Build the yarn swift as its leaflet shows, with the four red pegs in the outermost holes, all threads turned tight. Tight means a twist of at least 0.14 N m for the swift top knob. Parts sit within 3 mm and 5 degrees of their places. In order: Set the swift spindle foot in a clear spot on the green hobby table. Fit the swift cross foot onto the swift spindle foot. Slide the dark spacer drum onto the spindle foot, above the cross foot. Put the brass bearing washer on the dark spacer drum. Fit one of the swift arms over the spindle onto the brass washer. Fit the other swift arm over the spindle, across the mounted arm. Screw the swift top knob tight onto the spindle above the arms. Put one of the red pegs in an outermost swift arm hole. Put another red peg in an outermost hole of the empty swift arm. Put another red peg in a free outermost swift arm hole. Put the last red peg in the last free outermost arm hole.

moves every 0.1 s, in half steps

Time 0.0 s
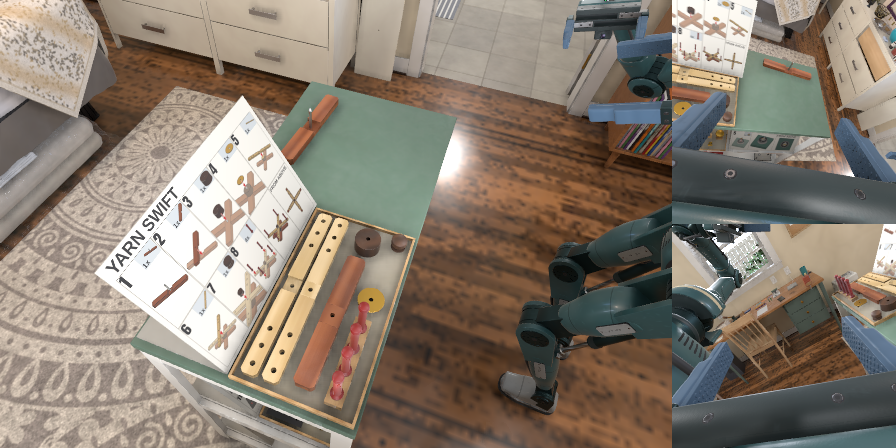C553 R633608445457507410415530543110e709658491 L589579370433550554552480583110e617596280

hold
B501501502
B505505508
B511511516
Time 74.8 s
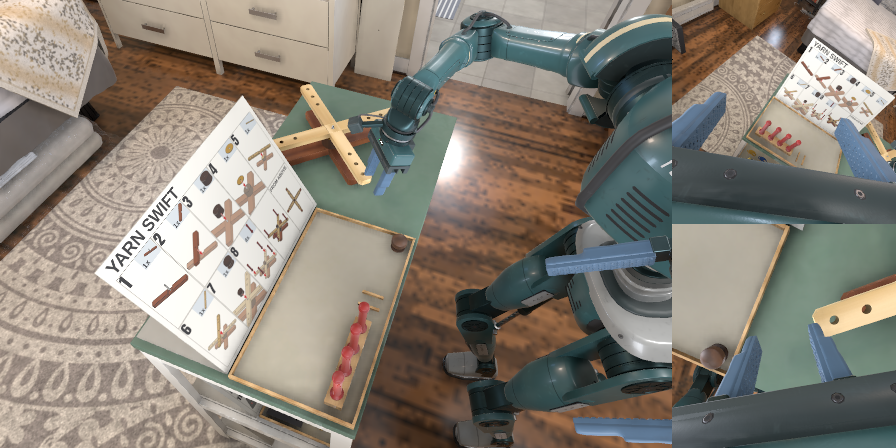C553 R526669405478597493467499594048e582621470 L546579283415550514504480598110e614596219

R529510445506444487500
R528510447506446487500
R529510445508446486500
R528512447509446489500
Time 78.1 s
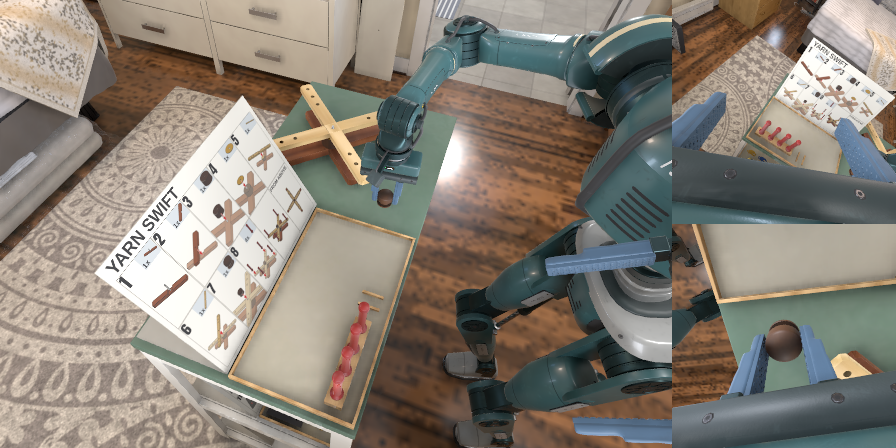C553 R530671401500600499403500523033e572619461 L546579283415550514504480598110e614596219

R446472618501484498500
R446476618500484500500
R446484620500482500500
R446488620500482500500
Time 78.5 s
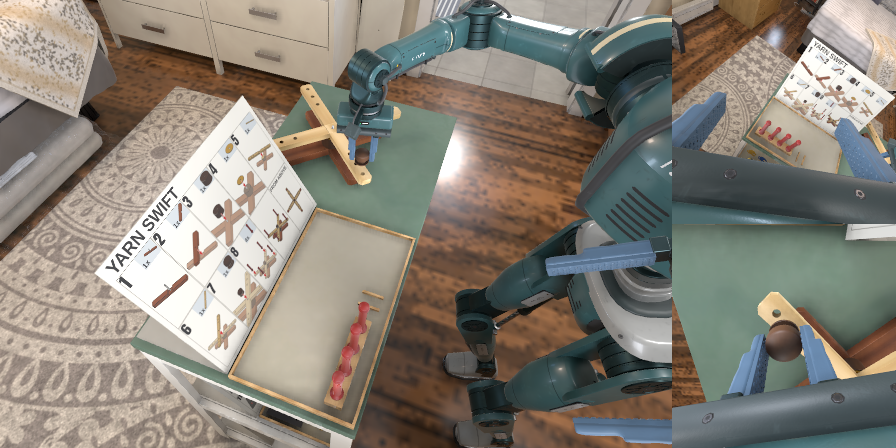C553 R518666426501600499401501511033e579614469 L546579283415550514504480598110e614596219

R446492618500484500500
R446496618502484501500
R452504612502484501500
R456510598501484503500
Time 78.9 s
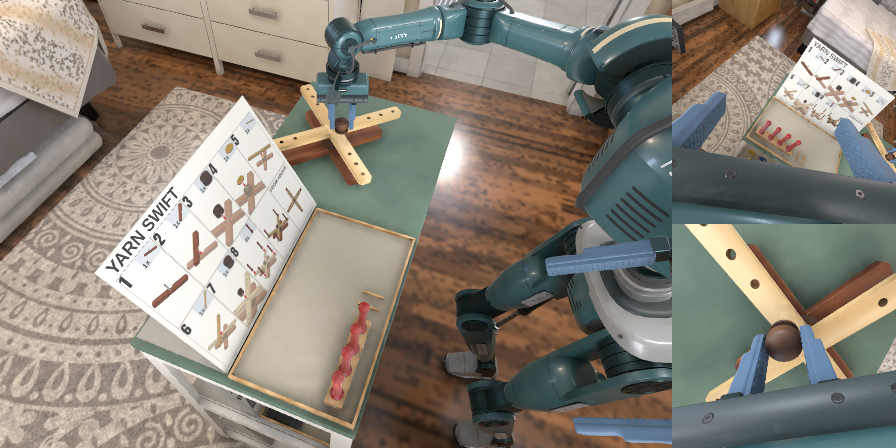C553 R507666451501600499400501499033e580612470 L546579283415550514504480598110e614596219

R470514567501490503500
R482516540502494501500
R492512514
hold
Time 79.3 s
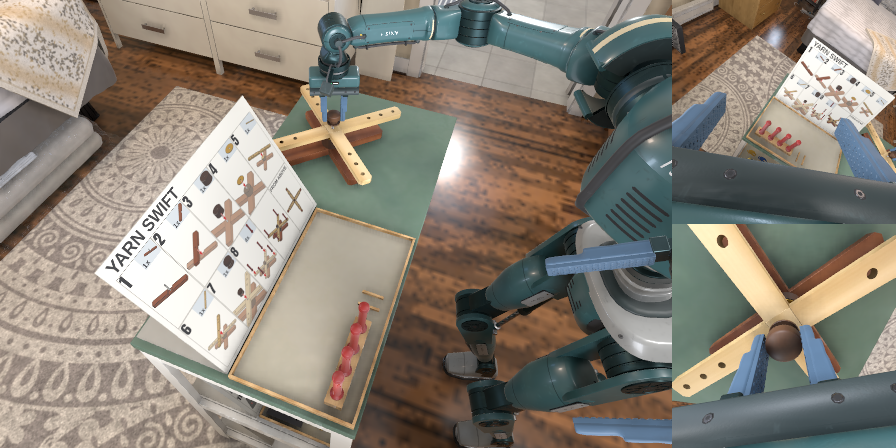C553 R503668458500600499400500495033e578612469 L546579283415550514504480598110e614596219

hold
hold
hold
R500502500
R498506499
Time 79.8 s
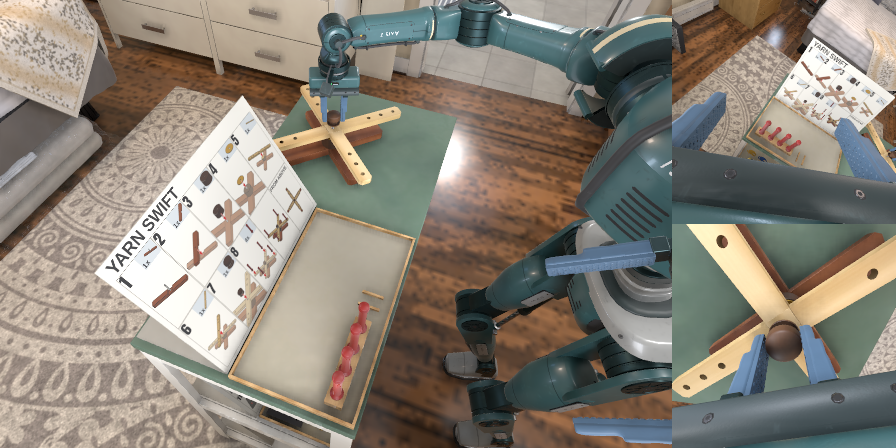C553 R503669458500600500400500495033e578612469 L546579283415550514504480598110e614596219

R498510499
R498510499
R500510500
R500510500
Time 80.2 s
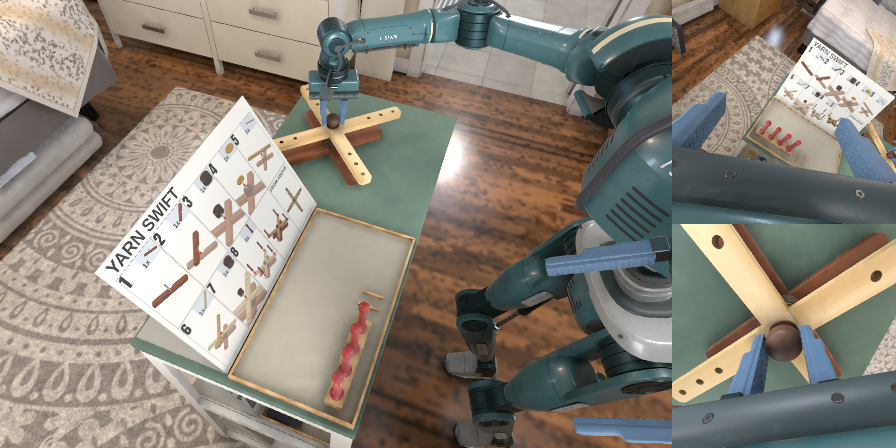C553 R503671458500600500400500495033e578613468 L546579283415550514504480598110e614596219

R500510500
R500510500
R500510500
R500500500
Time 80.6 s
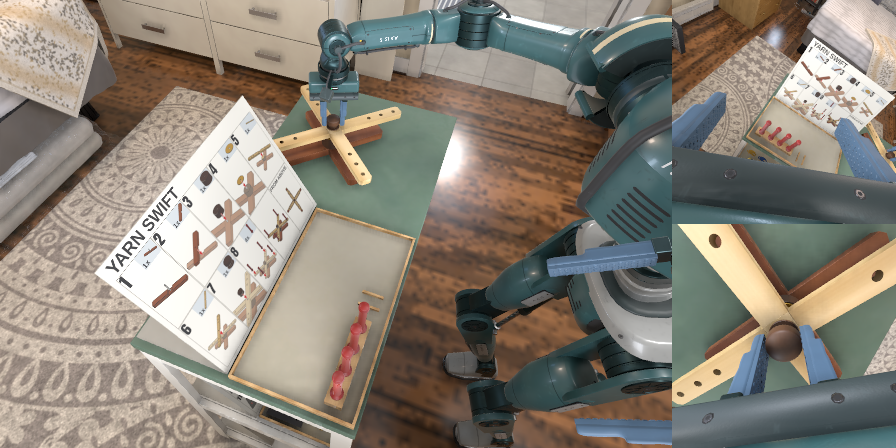C553 R503671458500600500400500495033e578613468 L546579283415550514504480598110e614596219

hold
hold
hold
hold
hold
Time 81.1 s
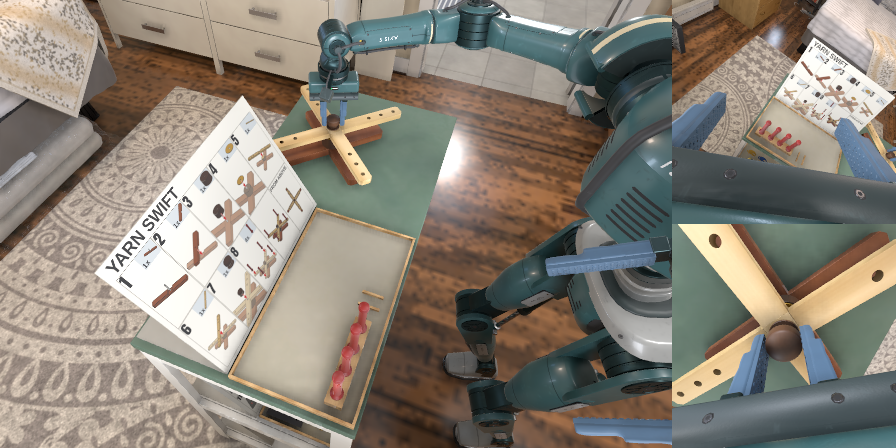C553 R503671458500600500400500495033e578613468 L546579283415550514504480598110e614596219

R500500500500520500500
R500502500500558500500
R500504500500586500500
R500504500501594498500
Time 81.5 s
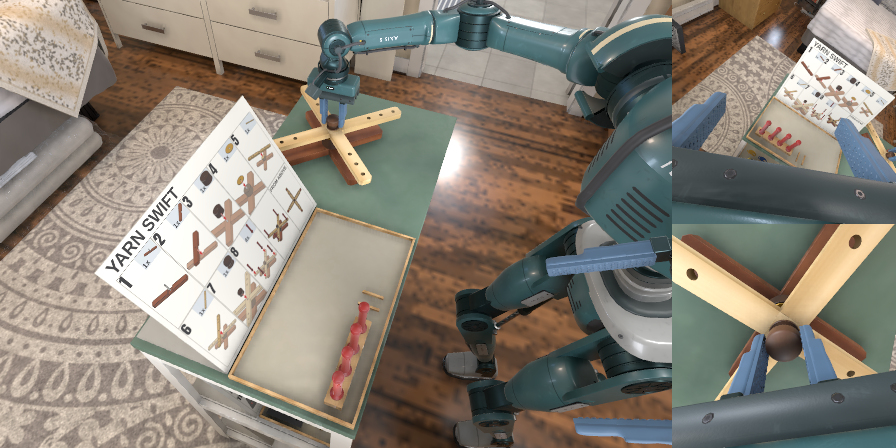C553 R503671458500600500408500539033e578614468 L546579283415550514504480598110e614596219

R500504500501594498500
R500504500500596500500
R500504500500596500500
R500504500501596498500
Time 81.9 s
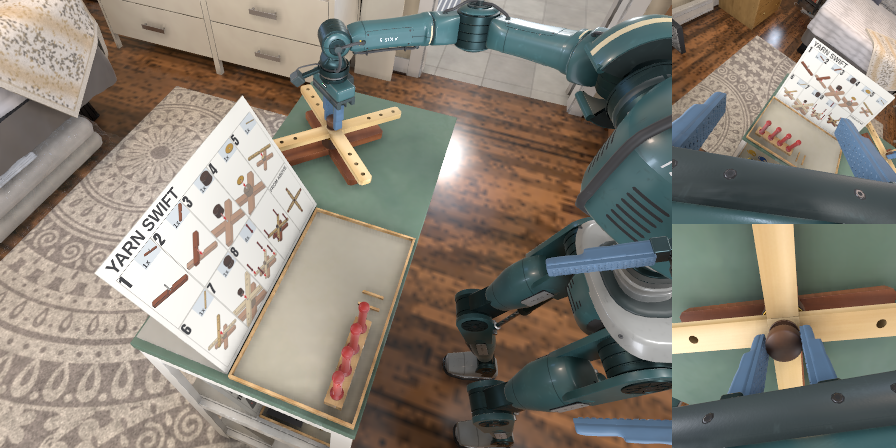C553 R503671458500600499456501590033e578615468 L546579283415550514504480598110e614596219

R500504500501594498500
R500502500503596499500
R500502500503594499500
R500502500501596498500
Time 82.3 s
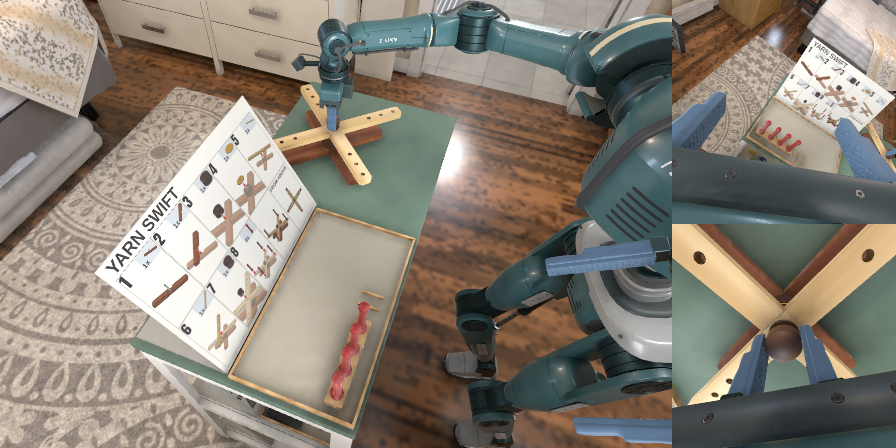C553 R503671458500600499524501597033e578615468 L546579283415550514504480598110e614596219

R500502500503596499500
R500502500503594499500
R500502500503596499500
R500502500501596498500
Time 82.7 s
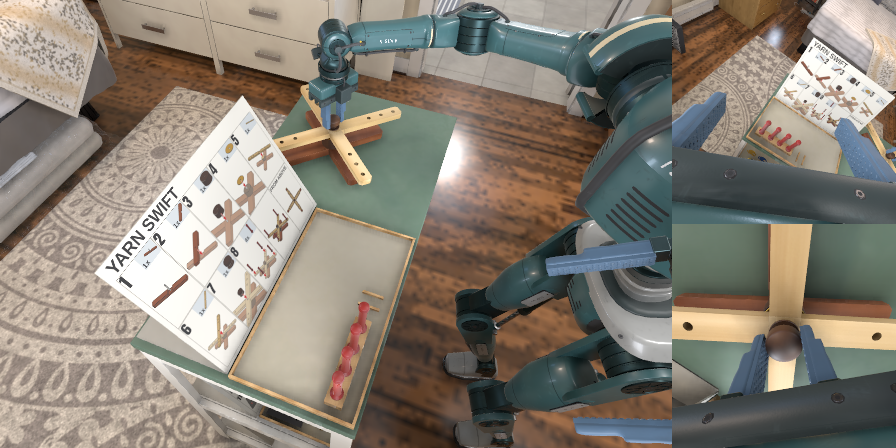C553 R503671458499600499582501558033e578616468 L546579283415550514504480598110e614596219

R500502500501594498500
R500502500503594497500
R500502500503594497500
R500502500501594498500
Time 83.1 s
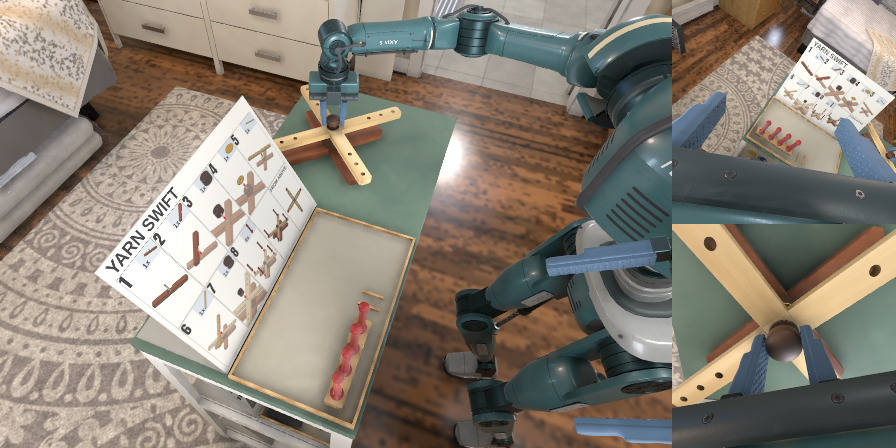C553 R503671458499600500600500492033e578617468 L546579283415550514504480598110e614596219

R500502500501594498500
R500502500501596498500
R500502500501596498500
R500502500501596498500
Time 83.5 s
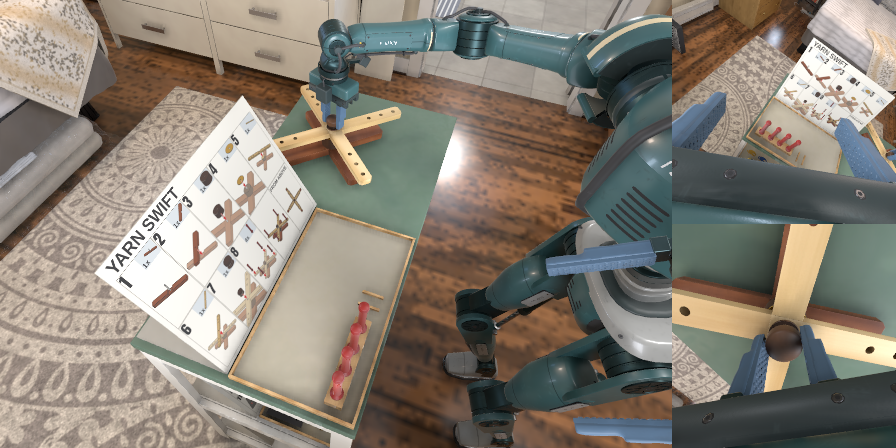C553 R503672458500600500571500429033e578619467 L546579283415550514504480598110e614596219

R500504500501582498500
R498504499501546498500
hold
hold
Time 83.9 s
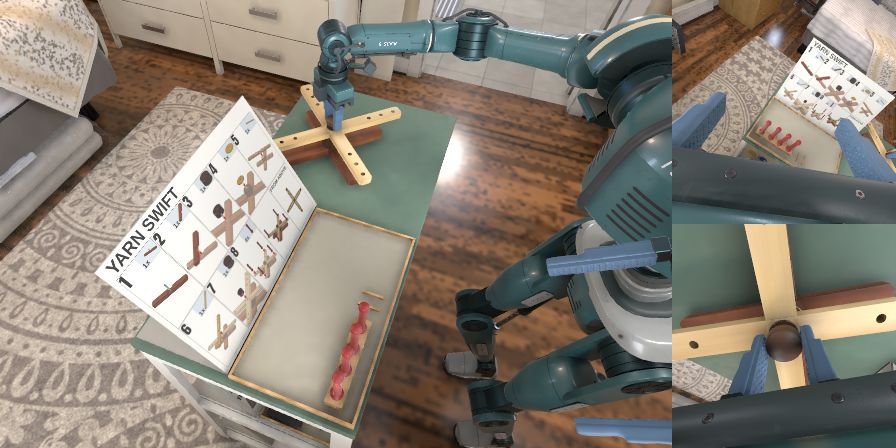C553 R503672458500600500547500412033e578619467 L546579283415550514504480598110e614596219

R500502500500500500500
hold
hold
hold
R500500500500500500500
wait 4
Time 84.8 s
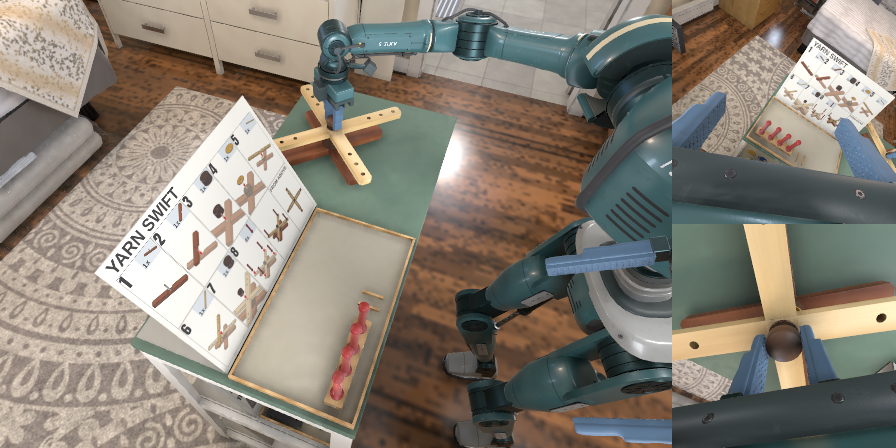C553 R503672458500600500546500411033e578619467 L546579283415550514504480598110e614596219

R500502500500492500510
R500502500500478500500
R500504500498444499500
R498500499498412499500
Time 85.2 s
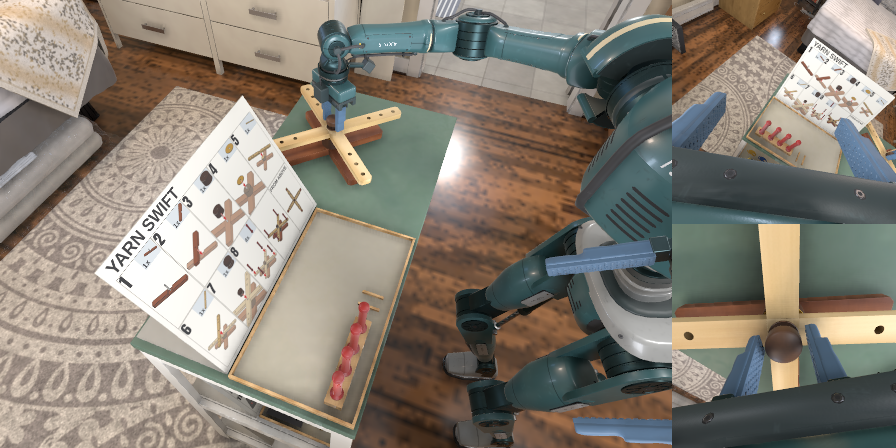C553 R503672458500600500563499423043e578619467 L546579283415550514504480598110e614596219

R498500499499396502500
R500500500499392502500
R502500501498392499500
R500500500498392499500
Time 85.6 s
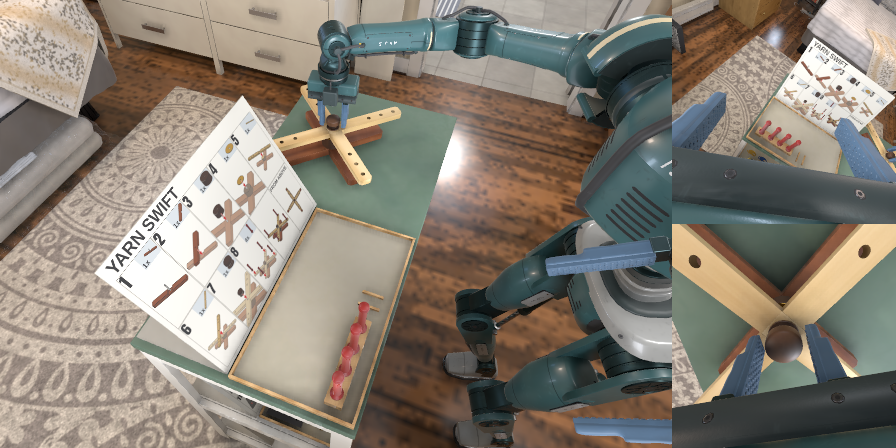C553 R503672458500600499600500490043e578618467 L546579283415550514504480598110e614596219

R500500500499392502500
R499500502499390502500
R499498502498392499500
R498500499498392499500
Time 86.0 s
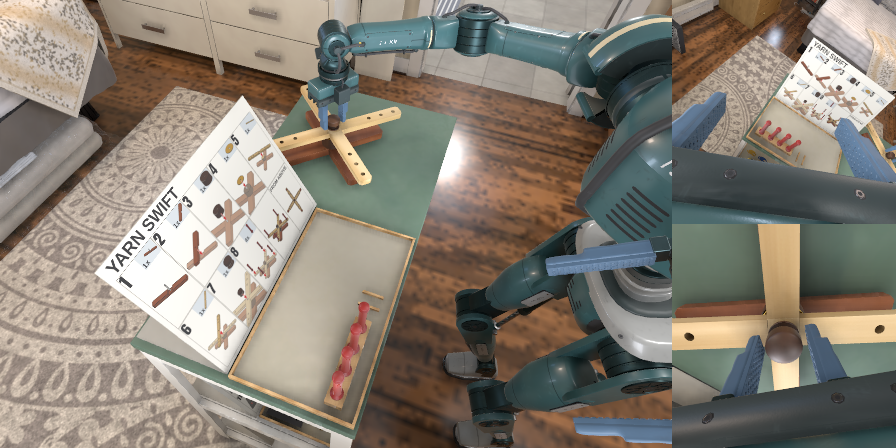C553 R503672458500600499576500564043e578617467 L546579283415550514504480598110e614596219

R501500498500392500500
R500500500499392502500
R500500500497390501500
R500500500498392499500
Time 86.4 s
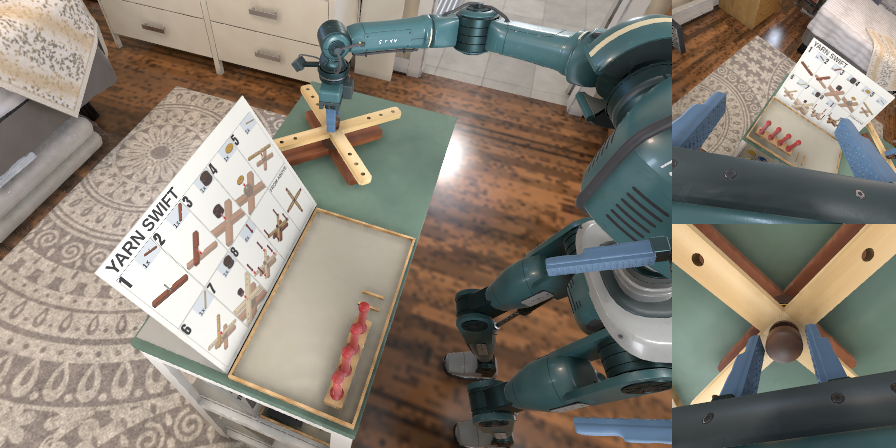C553 R503672458500600499507501600043e578616468 L546579283415550514504480598110e614596219

R500500500500392500500
R500500500499392502500
R502500501497392501500
R500500500498392499500
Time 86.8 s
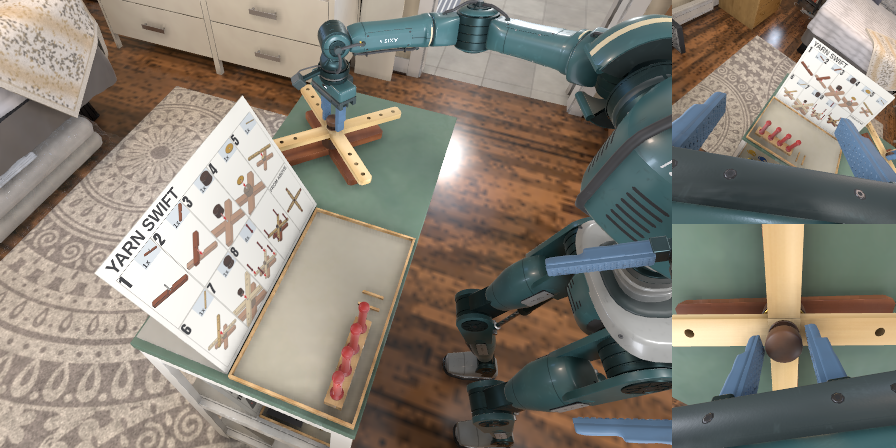C553 R503672458500600499433500574043e578615468 L546579283415550514504480598110e614596219

R500500500500390500500
R498500499500390500500
R500500500498392499500
R500500500498394499500
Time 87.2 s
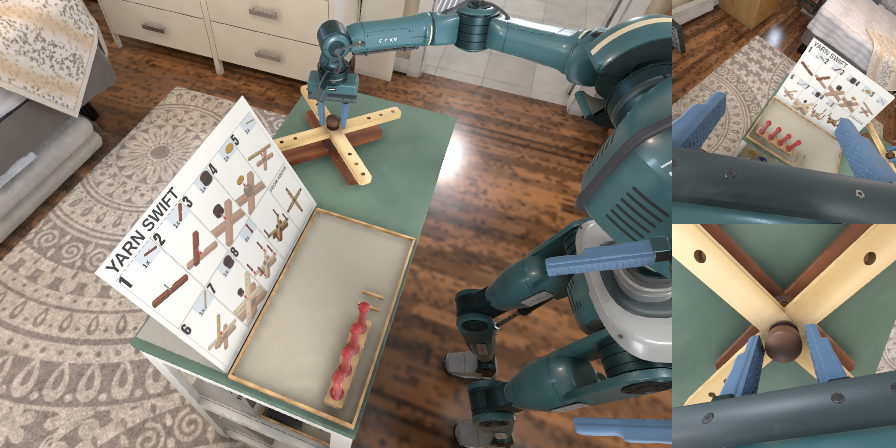C553 R503672458500600500400500504043e578614468 L546579283415550514504480598110e614596219

R500500500497392501500
R500500500497392501500
R500500500500392500500
R500500500500392500500
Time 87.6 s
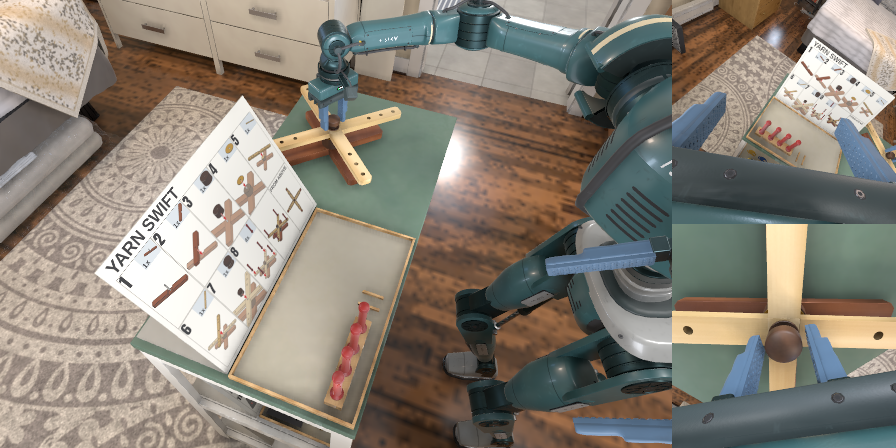C553 R503672458500600500428500430043e578614468 L546579283415550514504480598110e614596219

R500500500498392499500
R500500500498400499460
R500500500500438500460
R500500500500486500462
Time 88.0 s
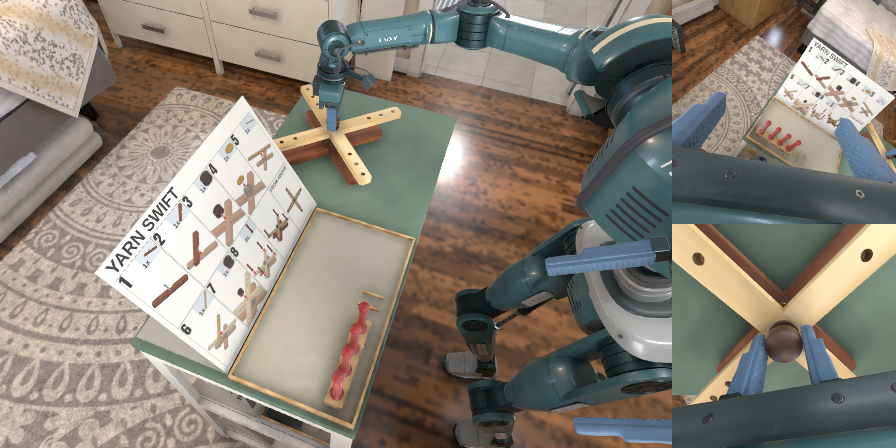C553 R503672458500600500486500401033e578613468 L546579283415550514504480598110e614596219

R500500500500544500500
R500500500502588501500
R500500500502608501500
R500500500502608501500
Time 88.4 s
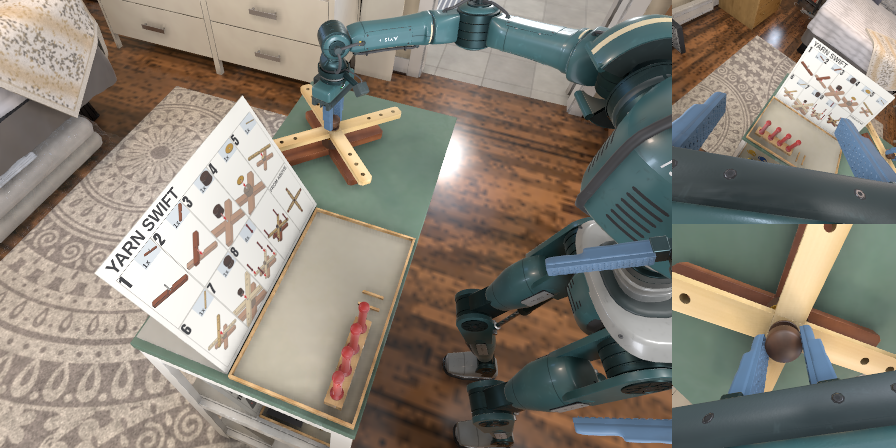C553 R503672458500600499439499421032e578614468 L546579283415550514504480598110e614596219

R500500500501608498500
R500500500501610498500
R500500500503610499500
R500500500503610499500
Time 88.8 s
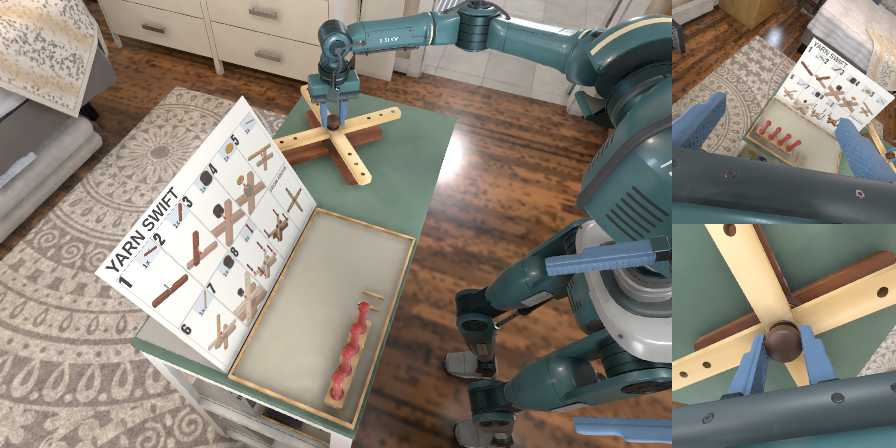C553 R503672458499600499401499490032e578615468 L546579283415550514504480598110e614596219

R500500500501610498500
R500500500501610498500
R500500500502608496500
R500500500502610496500
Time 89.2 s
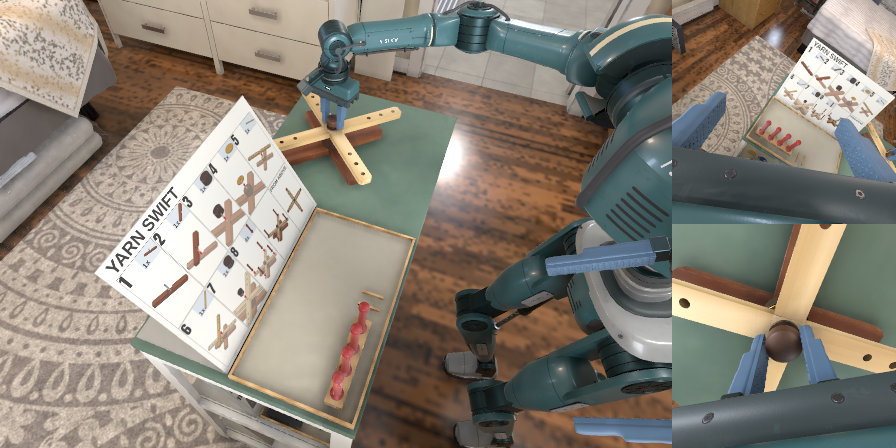C553 R503672458500600499424500565032e578615468 L546579283415550514504480598110e614596219

R500500500501610498500
R500500500502610501500
R500500500503610499500
R500500500501610498500
